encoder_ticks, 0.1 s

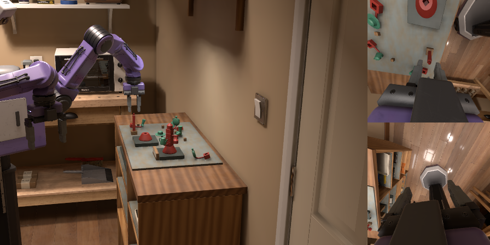R joints 111 14 95 91 68 124 -143, 422 33 214, 0 0 -100, 0 -100 0, 94. L joints 155 24 -102 107 54 -71 -132, 26 656 132, 0 0 -100, -49 -87 0, 32. Torso joints 716. Camera 1725 -575 696, -71 64 -29, 67 74 2
3310,2203,3134,3084,2819,3455,421,94,3813,2316,882,3265,2660,1243,552,32,716

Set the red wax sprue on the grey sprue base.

3310,2203,3133,3083,2819,3455,421,94,3815,2340,901,3282,2657,1296,513,32,716
